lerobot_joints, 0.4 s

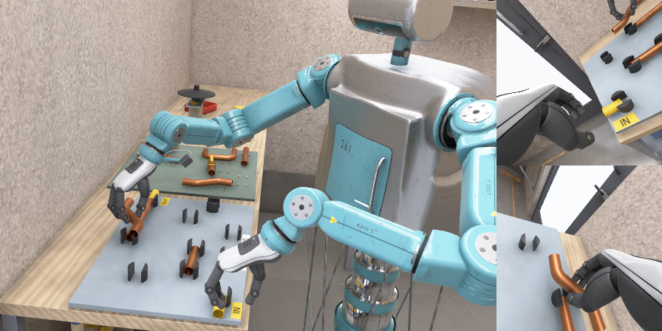R joints 54 28 -41 84 34 -72 23, 618 -197 88, 0 0 -100, 98 18 -1, 16, tips 15 30 124, 24 61 126, 6 61 125. L joints 59 46 -64 110 42 -66 41, 521 173 89, 0 -1 -100, -94 33 0, 36, tips 15 -22 124, 23 -72 125, 6 -73 126. Torso joints 317. Base. Camera 862 798 634, -45 -81 -37, -89 45 8
{"right_j1.pos": 53.9, "right_j2.pos": 27.6, "right_j3.pos": -41.1, "right_j4.pos": 83.8, "right_j5.pos": 34.2, "right_j6.pos": -72.2, "right_j7.pos": 23.1, "right_grip.pos": 17, "right_thumb_x.pos": 15.4, "right_thumb_y.pos": 30.3, "right_thumb_z.pos": 124.1, "right_index_x.pos": 23.8, "right_index_y.pos": 61.1, "right_index_z.pos": 125.7, "right_middle_x.pos": 5.7, "right_middle_y.pos": 61.5, "right_middle_z.pos": 125.2, "left_j1.pos": 59.5, "left_j2.pos": 45.9, "left_j3.pos": -64.0, "left_j4.pos": 109.5, "left_j5.pos": 42.3, "left_j6.pos": -66.4, "left_j7.pos": 41.2, "left_grip.pos": 37, "left_thumb_x.pos": 15.2, "left_thumb_y.pos": -21.6, "left_thumb_z.pos": 124.4, "left_index_x.pos": 23.5, "left_index_y.pos": -71.7, "left_index_z.pos": 125.3, "left_middle_x.pos": 6.2, "left_middle_y.pos": -72.7, "left_middle_z.pos": 125.5, "t1.pos": 317.4, "forward.pos": 0.0, "left.pos": 0.0, "turn_left.pos": 0.0}

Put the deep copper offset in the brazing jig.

{"right_j1.pos": 53.8, "right_j2.pos": 27.8, "right_j3.pos": -41.0, "right_j4.pos": 83.8, "right_j5.pos": 34.4, "right_j6.pos": -72.0, "right_j7.pos": 23.0, "right_grip.pos": 1, "right_thumb_x.pos": 17.5, "right_thumb_y.pos": 51.5, "right_thumb_z.pos": 116.3, "right_index_x.pos": 21.8, "right_index_y.pos": 48.6, "right_index_z.pos": 121.4, "right_middle_x.pos": 5.3, "right_middle_y.pos": 50.8, "right_middle_z.pos": 120.5, "left_j1.pos": 59.6, "left_j2.pos": 45.6, "left_j3.pos": -64.1, "left_j4.pos": 109.5, "left_j5.pos": 42.2, "left_j6.pos": -66.7, "left_j7.pos": 41.3, "left_grip.pos": 37, "left_thumb_x.pos": 15.3, "left_thumb_y.pos": -21.0, "left_thumb_z.pos": 124.4, "left_index_x.pos": 23.5, "left_index_y.pos": -71.7, "left_index_z.pos": 125.3, "left_middle_x.pos": 6.2, "left_middle_y.pos": -72.8, "left_middle_z.pos": 125.5, "t1.pos": 317.5, "forward.pos": 3.2, "left.pos": 30.2, "turn_left.pos": 4.1}
